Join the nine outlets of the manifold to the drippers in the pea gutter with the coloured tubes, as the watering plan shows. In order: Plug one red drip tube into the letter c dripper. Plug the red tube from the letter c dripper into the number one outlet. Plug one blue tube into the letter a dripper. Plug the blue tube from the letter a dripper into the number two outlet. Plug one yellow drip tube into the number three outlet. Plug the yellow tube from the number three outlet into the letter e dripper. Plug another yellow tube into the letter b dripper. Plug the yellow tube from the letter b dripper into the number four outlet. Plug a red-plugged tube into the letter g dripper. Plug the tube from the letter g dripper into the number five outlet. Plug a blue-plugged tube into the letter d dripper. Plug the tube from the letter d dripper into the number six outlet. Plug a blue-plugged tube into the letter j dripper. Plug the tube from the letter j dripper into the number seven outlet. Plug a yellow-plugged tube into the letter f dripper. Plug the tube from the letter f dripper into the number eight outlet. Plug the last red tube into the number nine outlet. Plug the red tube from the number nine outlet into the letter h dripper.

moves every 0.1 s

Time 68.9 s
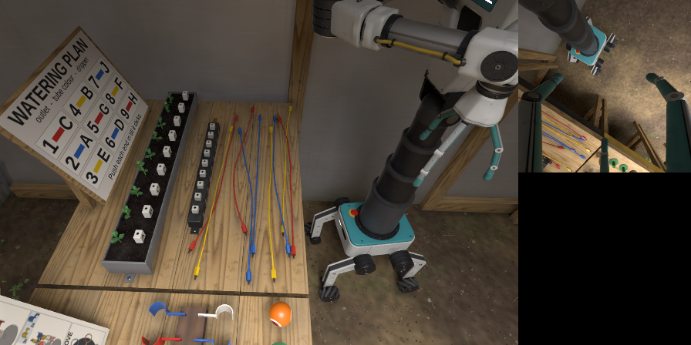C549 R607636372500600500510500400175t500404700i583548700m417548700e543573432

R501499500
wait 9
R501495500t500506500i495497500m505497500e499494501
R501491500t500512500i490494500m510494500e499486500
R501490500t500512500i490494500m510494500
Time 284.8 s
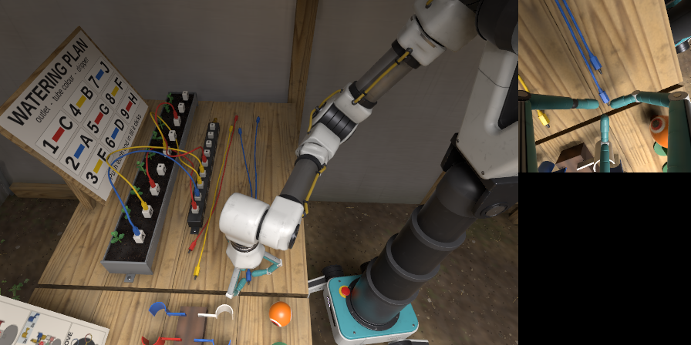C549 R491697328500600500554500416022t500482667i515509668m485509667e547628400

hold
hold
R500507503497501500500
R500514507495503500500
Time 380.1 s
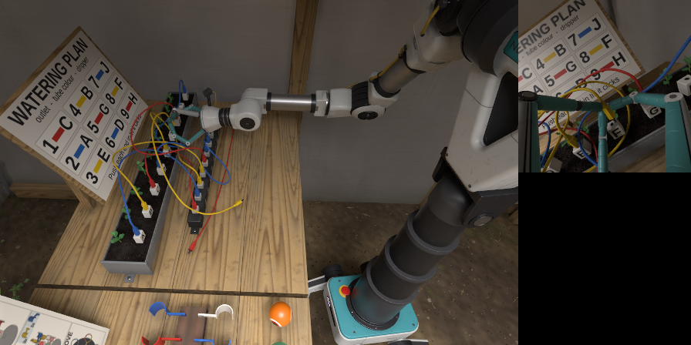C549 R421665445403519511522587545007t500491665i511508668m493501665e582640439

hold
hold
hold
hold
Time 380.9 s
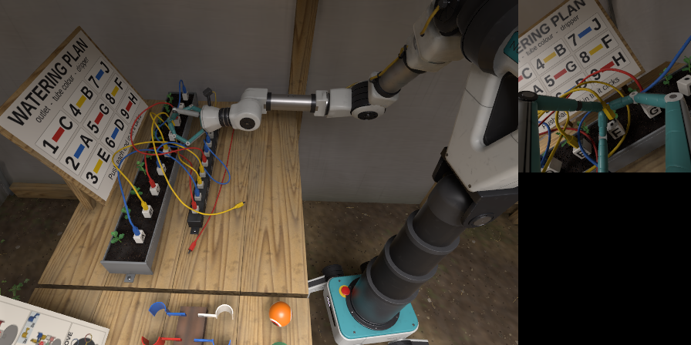C549 R421665445403519511522587545007t500491665i511508668m493501665e582640439

hold
hold
hold
hold
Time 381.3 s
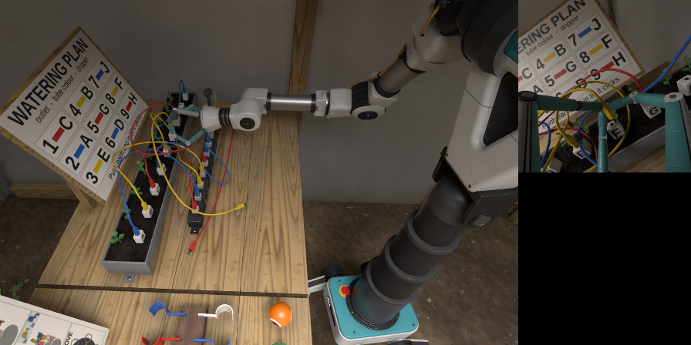C549 R421665445403519511522587545007t500491665i511508668m493501665e582640439

hold
hold
hold
hold
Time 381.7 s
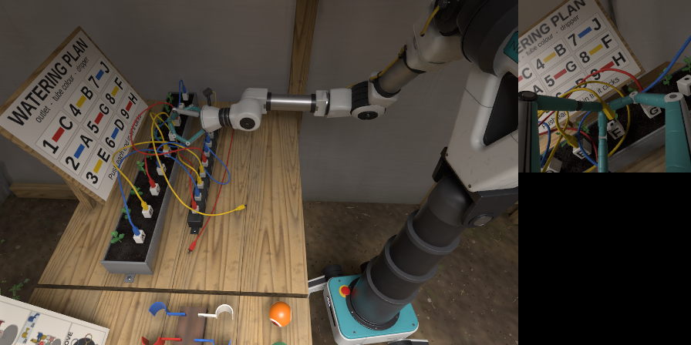C549 R421665445403519511522587545007t500491665i511508668m493501665e582640439

hold
hold
hold
R497500494500500501500
R494502489500500502500t500504499i490493495m506500498e491502491
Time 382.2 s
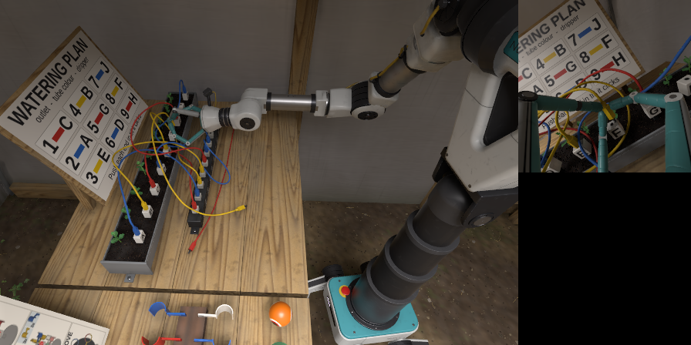C549 R421665445402519511522587545007t500491665i511508668m493501665e581640439

R492504489t500503499i491494496m505500499e490503491
R494505492500500502500i492494496m505501499e491501493
R496504496t500503499e493500498
R498504498e494499500
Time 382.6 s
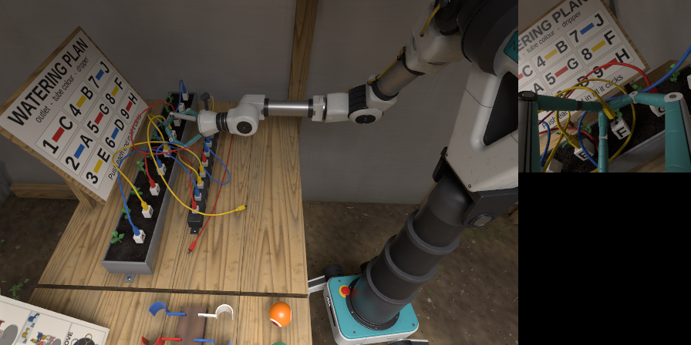C549 R419667443402517511520587545008t500491666i512508669m492502666e579641436

R498504498t500502499m504500498e494498501
R499504498m504500499e495498502
R500503499e496498502
R501503499500500499500e498499501
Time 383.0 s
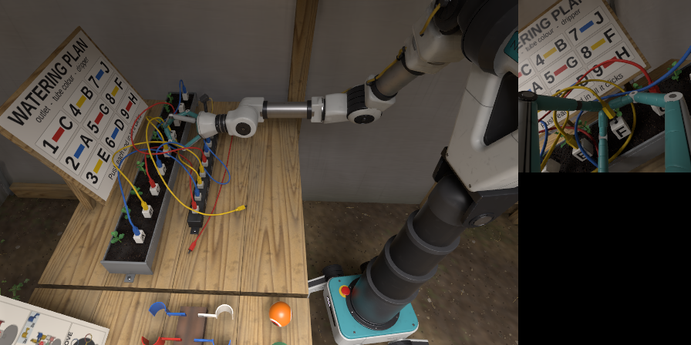C549 R418668442402517511520587545008t500490666i512507669m493501666e578641436

R503502499499500496500e500502496
R505502498499500493500i492496496e502506489
R506502498499500490500e502508483
R507502498500500489500e502509481
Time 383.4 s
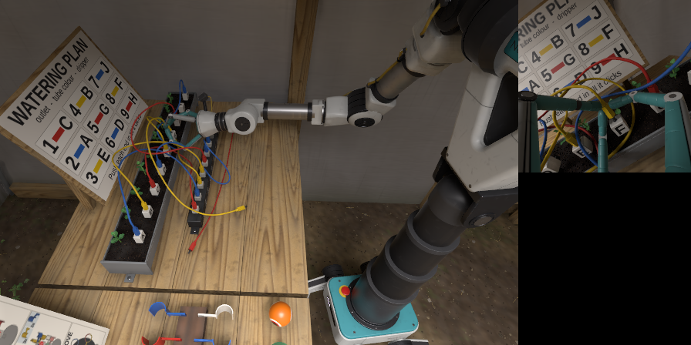C549 R418669442403522511524586544009t500489666i512507669m493501666e578643433

R506500499500500491500e500506487
hold
hold
hold
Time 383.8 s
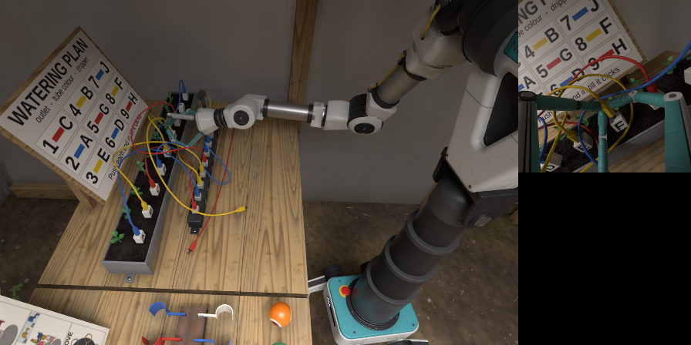C549 R420670442405530510532584544009t500489666i512506669m493501666e578644428

hold
hold
R503501500t500506497i488494493m507500496
R505503500t500510495i484491490m511497493
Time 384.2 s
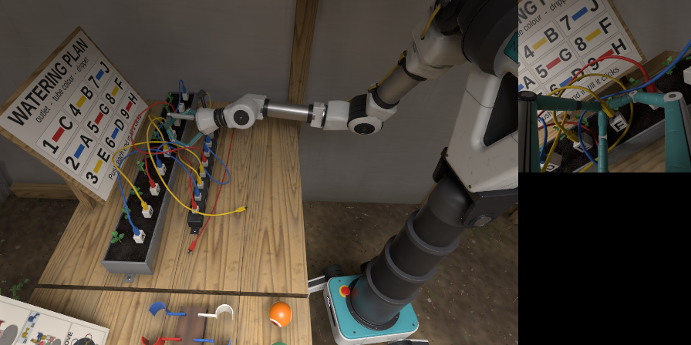C549 R420670442405531511532584544008t500490665i512506669m493501666e578645428

R505505500t500510495i483491489m512497493
R504507500
R503509500
R503510500
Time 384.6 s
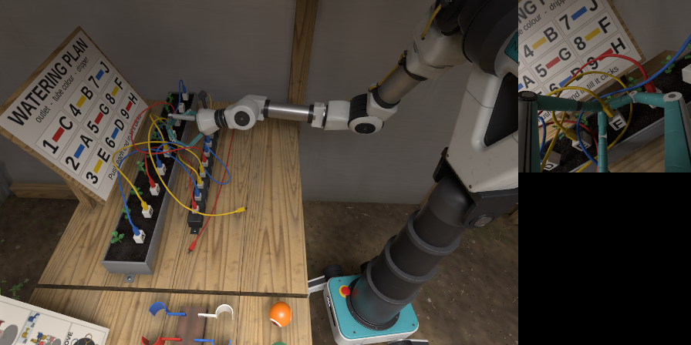C549 R420670442405530511532584544006t500491665i512507669m494500666e579644429

R504511500
R505511499
R504510499
R502507498
